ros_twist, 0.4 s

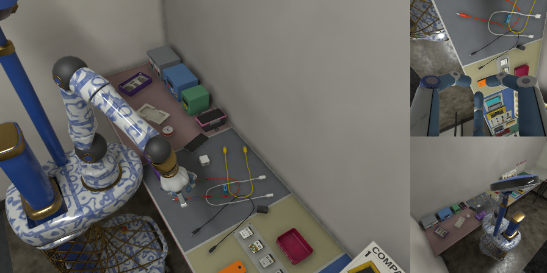R 262 -326 263, 22 -9 -97, 67 -71 22, 29, tips 0 -23 133, 19 11 133, -19 11 133. Base. Camera 18 -869 1180, 35 59 -73, 86 -51 0

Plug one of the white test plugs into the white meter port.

twist: {linear: {x: 0.269, y: 0.057, z: -0.130}, angular: {x: -0.50, y: 0.23, z: 1.20}}
gripper: {position: 0.029}
thumb: {thumb_x: 0.000, thumb_y: 0.000, thumb_z: 0.000}
index: {index_x: 0.000, index_y: 0.000, index_z: 0.000}
middle: {middle_x: 0.000, middle_y: 0.000, middle_z: 0.000}
cmd_vel: {linear: {x: 0.000, y: 0.000}, angular: {z: 0.000}}
